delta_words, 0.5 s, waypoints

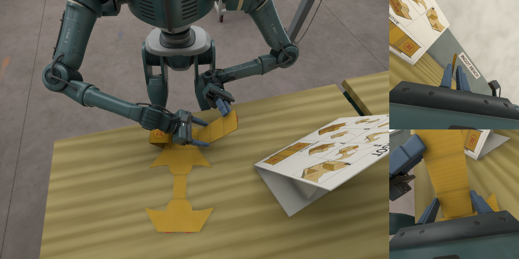R 27 617 305, 82 58 2, 2 0 -100, 73. L 99 537 341, 21 -25 -95, -80 -60 -2, 11. Base. Camera 1469, -1 89 46, 100 2 0

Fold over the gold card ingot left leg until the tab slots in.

R down 1 tipleft 1 close 4 L right 1 near 25 tipaway 0 close 2 B500500500
